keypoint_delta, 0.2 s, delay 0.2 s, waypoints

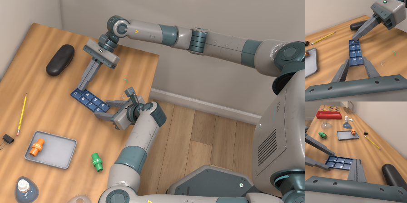R -99 1119 755, -45 62 -64, -81 1 58, 1. L -11 1142 678, -60 67 44, 59 0 81, 54. Camera 1160, 12 84 53, 99 -15 0

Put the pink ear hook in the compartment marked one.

R500516500496500502503500497 L501501498496497498501497506
